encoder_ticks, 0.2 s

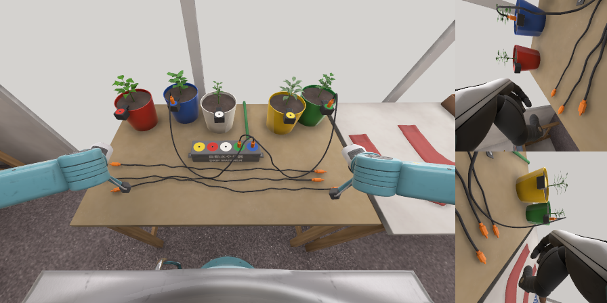R joints 76 71 -103 134 13 -93 60, 399 -396 141, 0 -65 -76, 100 1 0, 10, tips 18 29 106, 18 65 108, 6 43 74. L joints 54 69 -77 133 12 -100 55, 400 397 143, -5 64 -77, -100 -8 0, 10, tips 17 -29 106, 17 -65 108, 6 -43 74. Torso joints 326. Base. Head 0 54. Camera 135 0 592, 59 0 -81, 0 -100 0
2917,2857,875,3577,2199,986,2733,10,18,29,106,18,65,108,6,43,74,2666,2830,1176,3559,2189,915,2675,10,17,-29,106,17,-65,108,6,-43,74,326,0,0,2048,2048,2662

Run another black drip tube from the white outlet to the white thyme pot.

2850,2822,839,3515,2130,1017,2802,10,18,29,106,17,65,108,6,43,75,2606,2768,1151,3481,2135,892,2754,10,17,-29,106,18,-66,108,6,-43,75,326,0,0,2048,2048,2662
